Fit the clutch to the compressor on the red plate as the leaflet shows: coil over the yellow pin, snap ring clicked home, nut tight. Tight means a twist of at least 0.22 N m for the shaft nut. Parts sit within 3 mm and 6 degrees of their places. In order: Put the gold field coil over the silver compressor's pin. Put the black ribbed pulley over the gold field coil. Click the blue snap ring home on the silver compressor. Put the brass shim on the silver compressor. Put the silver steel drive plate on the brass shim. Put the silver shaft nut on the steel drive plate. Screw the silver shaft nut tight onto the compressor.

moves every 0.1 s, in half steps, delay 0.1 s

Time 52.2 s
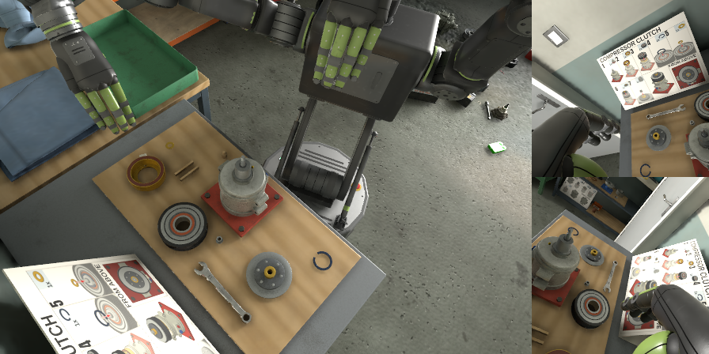C559 R436633363500600500562500422096t515488623i521606624m504606625r487607622l472604602e448616440 L532592359501600500538500593096t515512623i521394624m504394625r487393622l472396602e612573372

R503562500499480501500 L515558457500506503500
R501576499499476501500 L519570447500508500500
R500588500500474500500e492530500 L520578442500508500500e537530450
R501594501501472501500 L521582441500508500500e537534453
R503594503500472503500 L523584439500510500500e536538452
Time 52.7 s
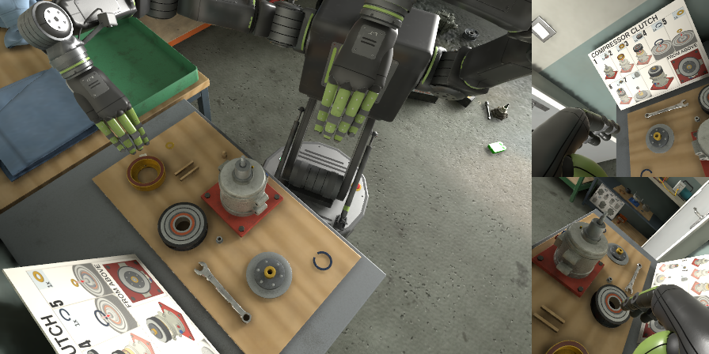C559 R436653363500600500578500437096t515488623i521606624m504606625r487607622l472604602e446624441 L536611345500600500543500590096t515512623i521394624m504394625r487393622l472396602e621580360

R501590501499474501500 L523584439500510500500e535542453
R501580501500478500500 L521582441499508501500e532544456
R501566501500484500500 L521582441499508501500e529546459
R501548501499492501500 L521582441500508500500e526546462
R501532501499496501500 L523582439500510500500e525548463
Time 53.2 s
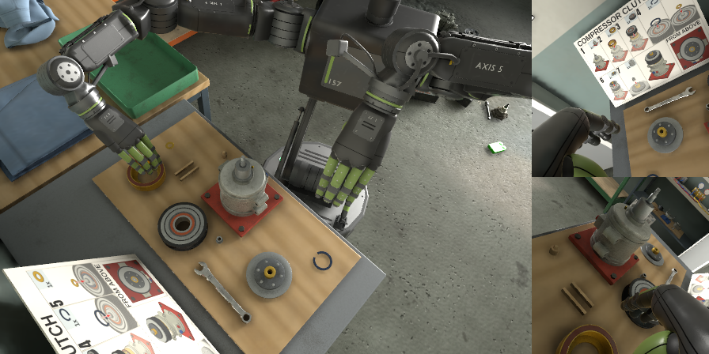C559 R436676363500600500589500454096t515488623i521606624m504606625r487607622l472604602e445631438 L541634328500600500551500586096t515512623i521394624m504394625r487393622l472396602e631591348

R502516504500498500500 L523582439500510500500e525550466
L521582441499508501500e521550471
L519574447499506501500
L518566454500506500500
R503496500 L514546467500506500500
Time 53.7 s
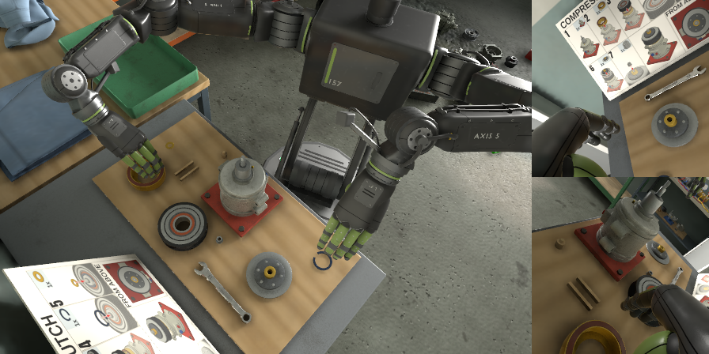C559 R436679363500600500589500455096t515488623i521606624m504606625r487607622l472604602e444633439 L545656313500600501558500582096t515512623i521394624m504394625r487393622l472396602e637605339

L510530477
L505514488497502500500
hold
L504498501
hold
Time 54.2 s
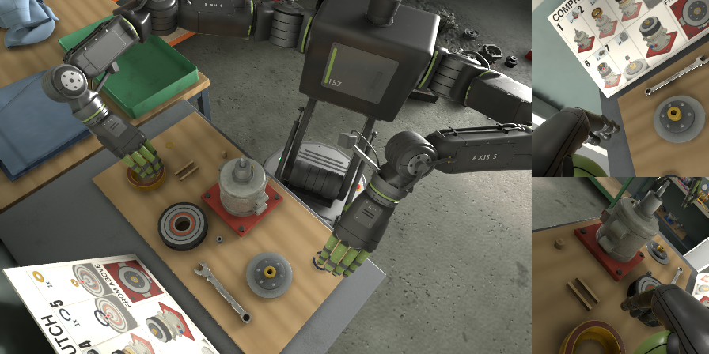C559 R436679363500600500589500455096t515488623i521606624m504606625r487607622l472604602e444633438 L547662308500600500560500580096t515512623i521394624m504394625r487393622l472396602e639610337

R503500500
R504518498
R503536497
R501552499
R503556500
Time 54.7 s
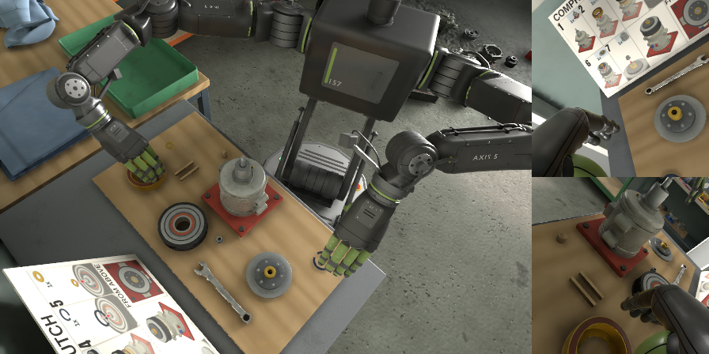C559 R436685362500600500589500455096t515488623i521606624m504606625r487607622l472604602e444634438 L547662308500600500560500580096t515512623i521394624m504394625r487393622l472396602e639610337

R504546501501500501500
R501530501
R503514500
R501504501
Ri500498501
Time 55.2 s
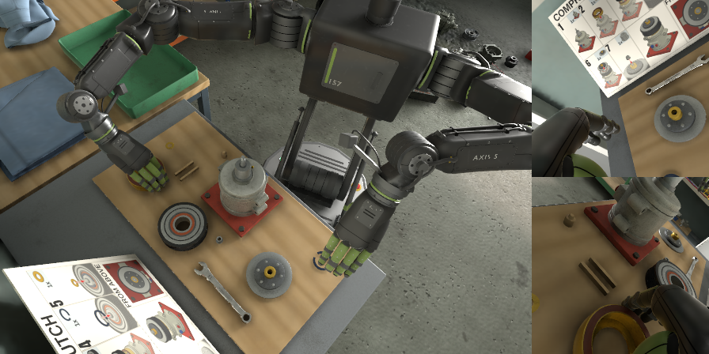C559 R437695362500600500590500455096t515488623i521607624m504606625r487607622l472604602e444638437 L547662308500600500560500580096t515512623i521394624m504394625r487393622l472396602e639610337

hold
Rt500504501m500495500r500495500l500497502 L501498501
hold
Rt500505501m500495500r500495500l500497502
Rt500507500m500501500r500495500l500496502
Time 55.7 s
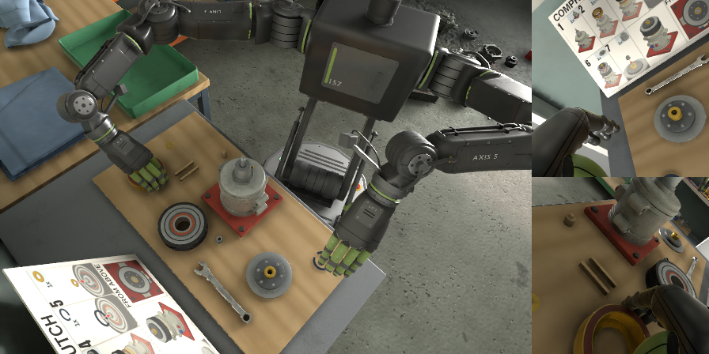C559 R437695362500600500590500455096t515492624i521608624m504604625r488602622l472602604e444638437 L547662308500600500560500580096t515512623i521394624m504394625r487393622l472396602e639610337

Rt500506500m500501500r500495500
Rt500505500r500495500l500497502
Rt500506500r500495500
Rt500506500r500501500l500498501
Rt500512501i500492503m500496501r500502500l500502499
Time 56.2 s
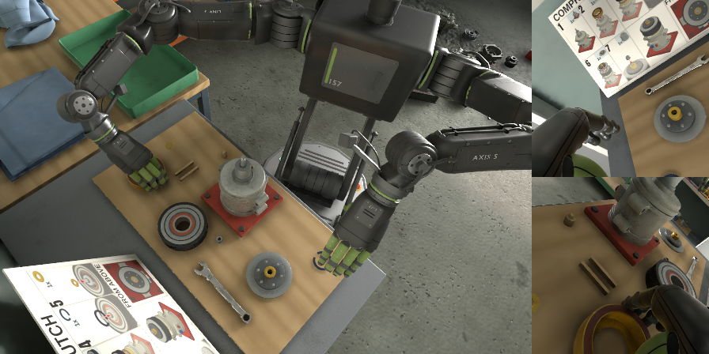C559 R436695362500600500589500455093t515499624i521608624m504605625r487597621l472597606e444638437 L547662308500600500560500580096t515512623i521394624m504394625r487393622l472396602e639610337

Rt501537497i499479505m500489501
Rt504559486i499465505m500481500r501497501
Rt505565480i498460504m500479500r501495501
Rt506566477i498458503m501475499r501490501l501500500
Rl500498501
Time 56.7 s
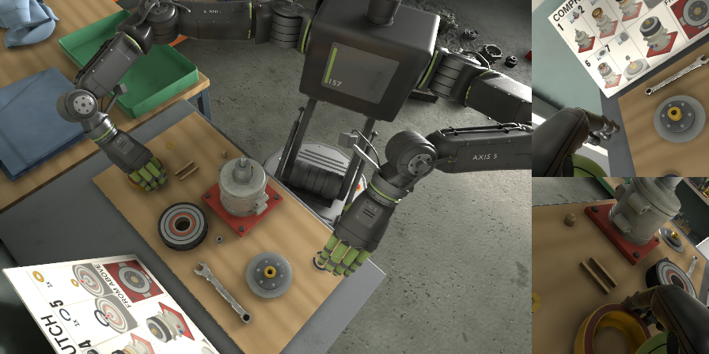C559 R436695362500600500589501455087t515502625i522605624m504604625r487599622l472598606e444638437 L547662308500600500560500580096t515512623i521394624m504394625r487393622l472396602e639610337

hold
hold
hold
Lm500501500
Li498500500m500515500r500508501l500501501
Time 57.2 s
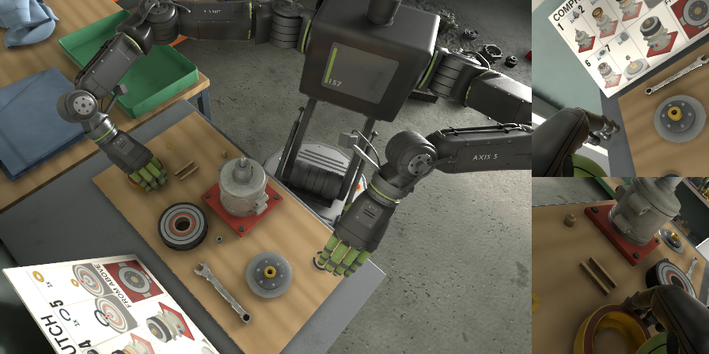C559 R437695362500600500590500456086t515501624i521603625m504602625r487596622l472596607e444638437 L547662308500600500560500580096t515512623i521394624m504394625r487393622l472396602e639610337

Li496500500m500547485r500538496l502520507
Rt506568477i499462503m501478499 Li495500500m501556465r502563471l505552499
Lm502543453r502555450l507563472
Li498500500m502519463r502529451l505543452
Lr501506472
